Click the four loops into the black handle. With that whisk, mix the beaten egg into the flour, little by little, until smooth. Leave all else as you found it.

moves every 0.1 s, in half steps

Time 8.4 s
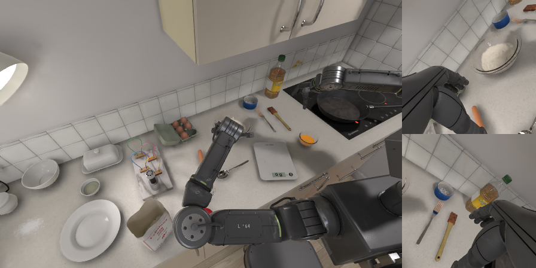C549 R607648429500600500484500599081t513490603i518589604m503590605r489590602l476588586e681602375 L518659379500600500516500401081t513510603i518411604m503410605r489410602l476412586e490631289

R503498497 L503498497
hold
L500496500501502499500
L496494501504502496500e497514497
L494492506508504492500e496526496
L494490508513508490500e494538497
L497486517516512487500e493548504
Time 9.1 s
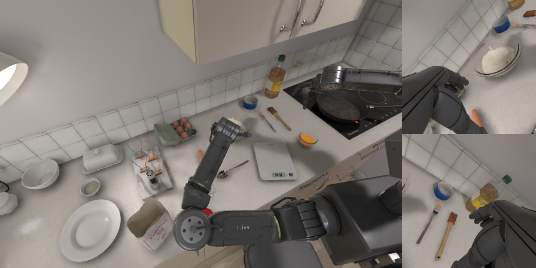C549 R607648429500600500484500599081t513490603i518589604m503590605r489590602l476588586e681602375 L517658380504600503514503401081t513510603i518411604m503410605r489410602l476412586e490635288

L504484524520518486500e492554517
L514480534521524484500e494562525
Re500500500 L527474544524528487500e494560542
Re500498500 L541466552524534490500e497554559
L555458558527538496500e499542572
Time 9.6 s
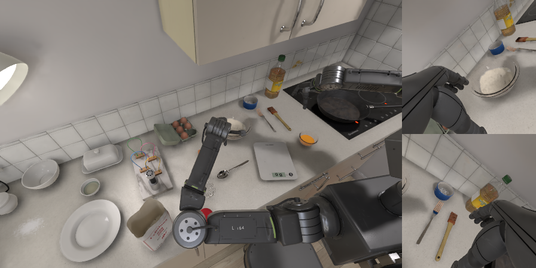C549 R607648429500600500484500599081t513490603i518589604m503590605r489590602l476588586e681602375 L519655387514598515501515401081t513510603i518411604m503410605r489410602l476412586e489646294

L566450561527540499500e501524581
L575444558527540504500e504508581
L575440552525538508500e507496578
L572442544523534511500e510484575
L565446537521530513500e510480564
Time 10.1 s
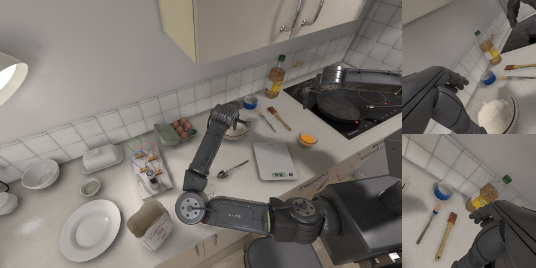C549 R607648429500600500484500599081t513490603i518589604m503590605r489590602l476588586e681601375 L534643400519594528472532410081t513510603i518411604m503410605r489410602l476412586e490648310

Re500500500 L555454527517524511500e510478549
L541466518513516510500e510482538
L525478508508510506500e507488524
L514488503e504494513
Le501496504
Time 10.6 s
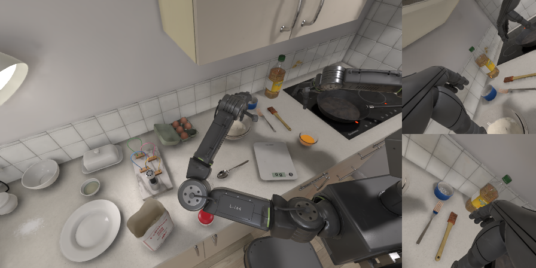C549 R607648429500600500484500599081t513490603i518589604m503590605r489590602l476588586e681601375 L541637405517593533459537417081t513510603i518411604m503410605r489410602l476412586e491645317

hold
hold
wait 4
L504498496
hold
hold
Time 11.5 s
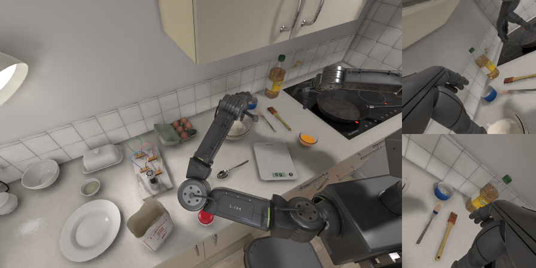C549 R607648429500600500484500599081t513490603i518589604m503590605r489590602l476588586e681601375 L541637405517593534459538417081t513510603i518411604m503410605r489410602l476412586e491644317

hold
hold
R503500497499498501500
R506502492493490501500e511518508
R511504486486478503500e527534516
R520504480479462507500e547552521
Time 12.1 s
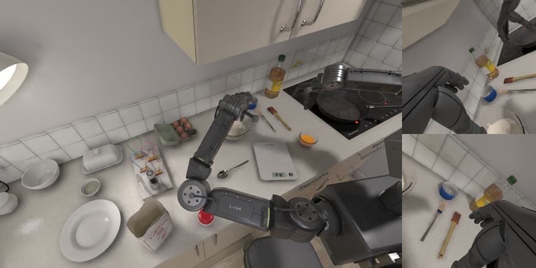C549 R608649428500600495477505597081t513490603i518589604m503590605r489590602l476588586e683603376 L541637404517593534459538417081t513510603i518411604m503410605r489410602l476412586e491644317

R535500476473446513500e568570523
R551492475475432520500e586588521
R574482477482422527500e600604513
R599474483492416534500e609612499
R624470491506416540500e615614482 L503498497
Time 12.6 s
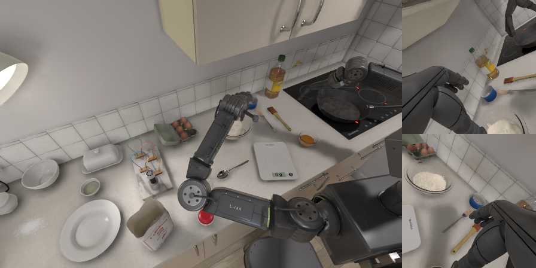C549 R617647423492598480437511577081t513490603i518589604m503590605r489590602l476588586e700620379 L542637405517593534459538417081t513510603i518411604m503410605r489410602l476412586e491644317

R646466499521420544500e613612466
R658464500535430544500e607600452
R660466499544440541500e599582438
R651468496548454534500e585566435
R632472493548464525500e566548442
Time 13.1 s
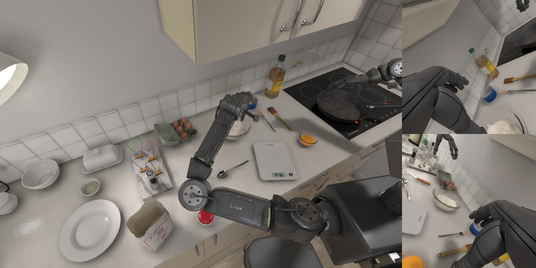C549 R649639424470595496410473535081t513490603i518589604m503590605r489590602l476588586e722639369 L542637404517593534459538417081t513510603i518411604m503410605r489410602l476412586e491645317

R602478491540476517500e548534455
R569484493528484511500
R537492494
R516496496507496501500
hold
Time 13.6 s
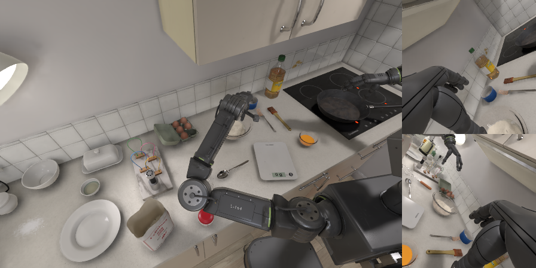C549 R660637423463593508410462521081t513490603i518589604m503590605r489590602l476588586e729644362 L542637404517593534459538417081t513510603i518411604m503410605r489410602l476412586e491644316

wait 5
R499498496
hold
hold
R501498496
hold
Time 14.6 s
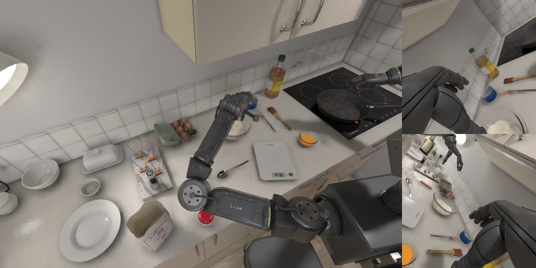C549 R660637423464593509410463521081t513490603i518589604m503590605r489590602l476588586e729644362 L542637404517593534459538417081t513510603i518411604m503410605r489410602l476412586e491644316

hold
R501500499500498506500
R501500499501494513500
R504500499503486523500
R504500499504480533500
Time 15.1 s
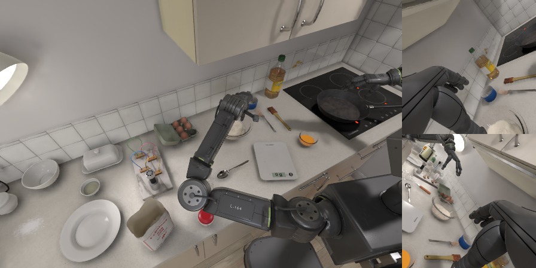C549 R660637423456590508412456517081t513490603i518589604m503590605r489590602l476588586e729645362 L542637404517593534459538417081t513510603i518411604m503410605r489410602l476412586e491644316

R504502499504478538500
R504502499506478540500
R504502499506482534500
R504502499504486527500
hold
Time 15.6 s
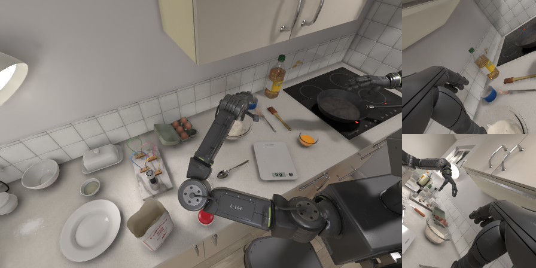C549 R661637423436577503424436504081t513490603i518589604m503590605r489590602l476588586e729651362 L542637405517593534459538417081t513510603i518411604m503410605r489410602l476412586e491644316

hold
R500498497500498503500
hold
hold
hold
B499503504
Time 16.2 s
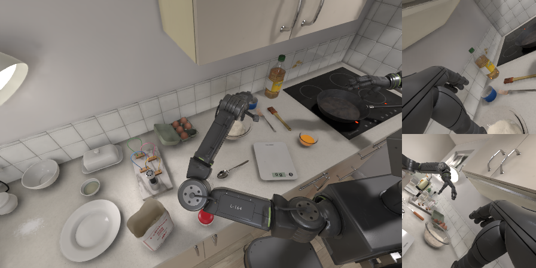C549 R661637423434575502425434503081t513490603i518589604m503590605r489590602l476588586e729652362 L542637405517593534459538417081t513510603i518411604m503410605r489410602l476412586e491644316

B497511517
B493523534
B489533551
B487541562
B486544566
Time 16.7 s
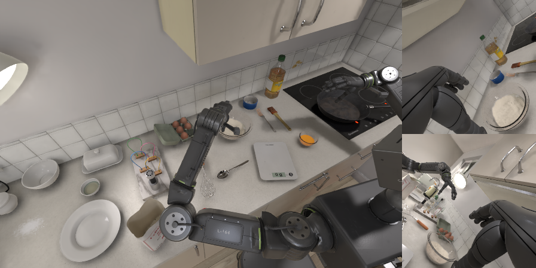C549 R636637422434575495425434495081t513490603i518589604m503590605r489590602l476588586e706652370 L520637390513593535469538413081t513510603i518411604m503410605r489410602l476412586e477644292

B486542564
B487537557
B490528544
L510496501499500501500 B494517527
B498508510
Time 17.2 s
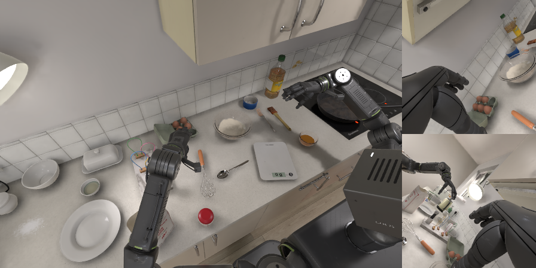C549 R589636411437576482428434479081t513490603i518589604m503590605r489590602l476588586e675652375 L482637356506592538487538408081t513510603i518411604m503410605r489410602l476412586e463644257

B501507501
B502514499
B502524500
B502534500
B502542500
